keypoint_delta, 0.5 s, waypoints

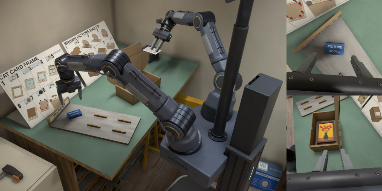R 70 724 1504, -48 71 -51, -73 0 69, 30. L -367 805 1088, -5 100 8, 87 0 50, 85. Base. Camera 1803, 0 58 81, 100 0 0

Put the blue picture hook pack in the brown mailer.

R500500500 L503590500500499500501500499 B500500500
